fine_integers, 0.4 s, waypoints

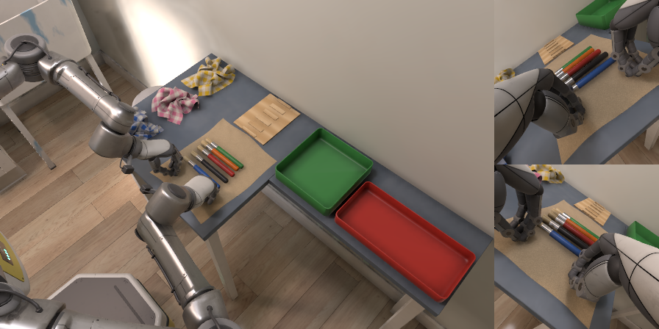R 557 -137 15, -2 14 -99, 98 18 1, 0, tips 19 51 129, 25 61 134, 6 62 133, -11 63 131. L 556 -1 16, -2 -13 -99, -98 17 0, 0, tips 19 -50 129, 25 -60 133, 6 -61 133, -12 -63 131. Base. Camera 336 -660 968, 35 44 -83, 72 -69 -7
55657,-13673,1540,-19487,-23309,-1452,0,1898,5060,12935,2456,6071,13352,633,6223,13278,-1093,6337,13095,55608,-92,1556,19512,-23263,1342,0,1900,-5043,12890,2459,-6022,13317,630,-6143,13271,-1161,-6283,13109,0,0,0

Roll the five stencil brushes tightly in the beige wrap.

55643,-13684,1594,-19484,-23303,-1448,1634,1560,3455,13392,2441,6707,13573,631,6740,13590,-1096,6757,13188,55617,-87,1544,19510,-23254,1343,1662,1572,-3358,13461,2443,-6773,13551,630,-6763,13579,-1150,-6863,13104,1,1,1
